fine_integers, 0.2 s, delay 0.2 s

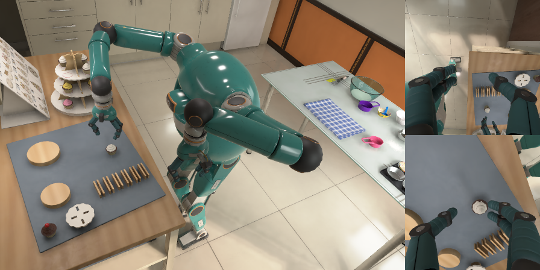R 436 -56 98, 0 -1 -100, -87 50 0, 55, tips 0 -37 145, 12 36 147, -12 35 147. L 294 381 283, 0 1 -100, 100 1 0, 60, tips 0 39 145, 12 -38 147, -12 -38 146. Base. Camera 599 854 981, -41 -60 -69, -88 46 13
43587,-5649,9753,15727,-27146,102,5531,0,-3683,14549,1151,3569,14653,-1151,3549,14654,29412,38092,28340,-22068,-22280,-158,5954,0,3874,14534,1152,-3817,14686,-1151,-3764,14631,0,0,0

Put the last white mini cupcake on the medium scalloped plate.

43057,-2932,7142,14674,-27868,14,5570,0,-3626,14554,1152,3646,14656,-1152,3554,14660,29416,38094,28356,-22072,-22288,-155,5951,0,3901,14537,1151,-3753,14618,-1151,-3798,14634,-16,1,2
